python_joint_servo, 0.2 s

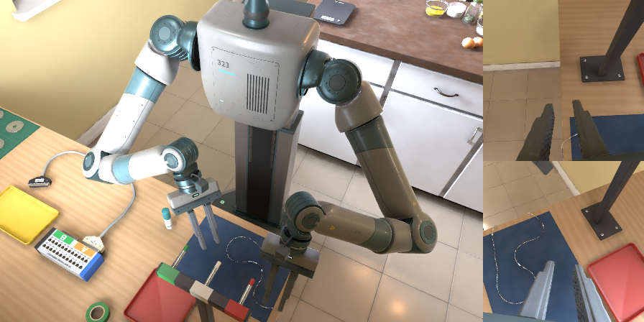R joints 45 19 -61 135 -139 100 37, 463 43 173, 33 41 -85, 77 -64 -1, 29. L joints 33 44 -36 136 38 -103 -124, 546 259 170, 50 -3 -86, 0 -100 3, 29. Torso joints 780. Camera 875 309 1091, -59 -25 -77, -39 92 0
right.servo_j([0.793, 0.331, -1.068, 2.353, -2.430, 1.745, 0.652])
right.gripper.move(0.029)
left.servo_j([0.570, 0.774, -0.624, 2.373, 0.671, -1.806, -2.163])
left.gripper.move(0.029)
torso.move(0.780)

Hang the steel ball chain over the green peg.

right.servo_j([0.815, 0.301, -1.275, 2.284, -2.495, 1.765, 0.852])
left.servo_j([0.566, 0.713, -0.784, 2.332, 0.630, -1.845, -2.055])
